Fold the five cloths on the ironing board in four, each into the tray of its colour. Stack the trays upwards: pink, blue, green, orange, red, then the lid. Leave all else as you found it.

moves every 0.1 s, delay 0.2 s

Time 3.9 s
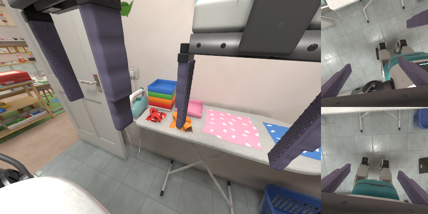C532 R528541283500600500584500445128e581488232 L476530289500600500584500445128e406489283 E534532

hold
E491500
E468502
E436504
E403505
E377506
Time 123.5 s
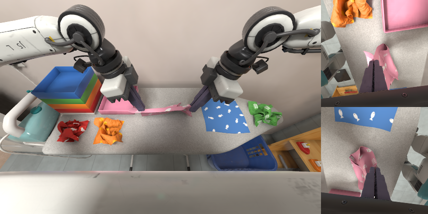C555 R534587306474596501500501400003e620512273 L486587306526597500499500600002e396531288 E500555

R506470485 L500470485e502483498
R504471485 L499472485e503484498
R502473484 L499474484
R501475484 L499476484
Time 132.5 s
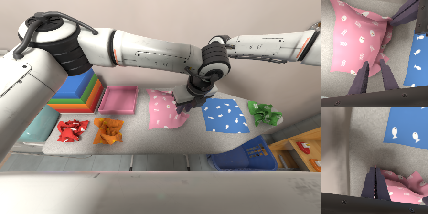C555 R538618349474597500500500400003e601530294 L530607314494598520597500526030e459532302 E500555

hold
L500500500
L502502503500502500500
L506506510500506500500
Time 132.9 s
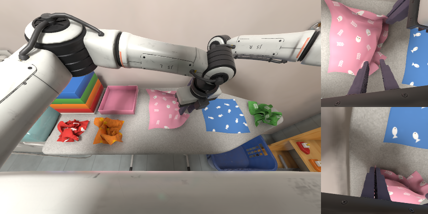C555 R538618349474597500500500400003e601530294 L530607314495598520597500526030e459532302 E500555

L510510514500509500497
L511513514500511500500
L509515512501511500500
L505517507501508500500
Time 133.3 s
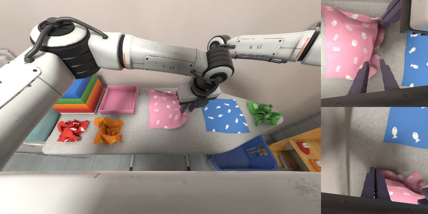C555 R538618349474597500500500400003e601530294 L534611319497598520599500514030e461535302 E500555

L501519502500505500500
L499520501
L498516501
L498508500
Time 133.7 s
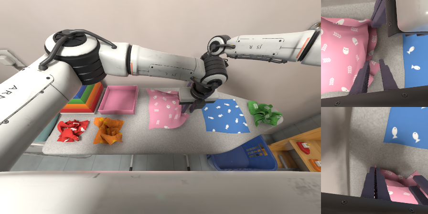C555 R538618349474597500500500400003e601530294 L535618321499598521600500505027e462539302 E500555

hold
L500501500
hold
hold
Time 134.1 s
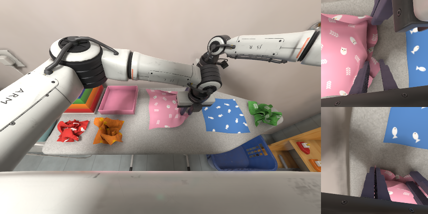C555 R538618349474597500500500400003e601530294 L534621321499598521600500506027e462540302 E500555

hold
L500502501
L500504501
L500504501
L500505501
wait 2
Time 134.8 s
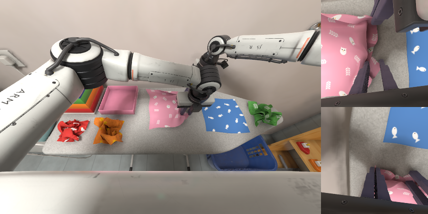C555 R538618349475597500500500400003e601530294 L534621321499598521600500505027e462540302 E500555

L500504501500500500490
L500504501500500500490
L500504501500500500490
hold
L500504501500500500494
hold
L499503500500500500493
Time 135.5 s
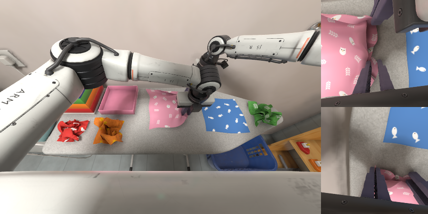C555 R538618349475597500500500400003e601530294 L534621321499598521600500505014e462540302 E500555

L499504500500500500493
L500504500500500500495
hold
hold
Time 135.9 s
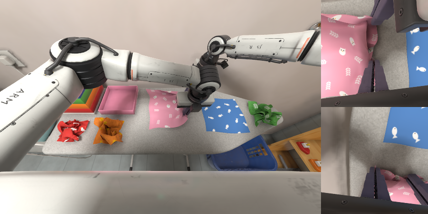C555 R538618349475597500500500400003e601530294 L534621321499598521600500505000e461540302 E500555

hold
L500500500
L500499500
L500498501
L500497500
L500494500
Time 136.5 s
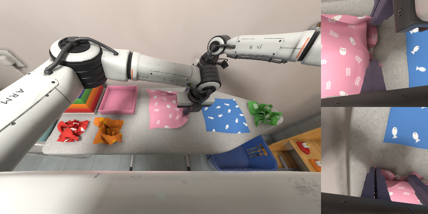C555 R538618349474597500500500400003e601530294 L534621321499598521600500505000e461540302 E500555

L500493500
L500495501
hold
hold
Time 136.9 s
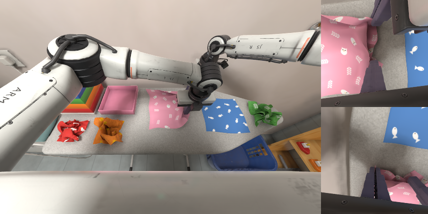C555 R538618349474597500500500400003e601530294 L534619321499598521600500505000e461539302 E500555

R500500500
hold
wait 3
L502503499498500500500
L503505498496500500500
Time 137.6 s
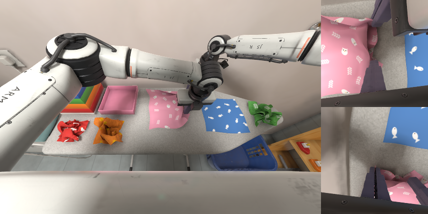C555 R538617349474597500500500400003e601530294 L534618321499598521600500505000e461539302 E500555

L504506497495500500500
L503506498496500500500
L502504498497500500500
hold
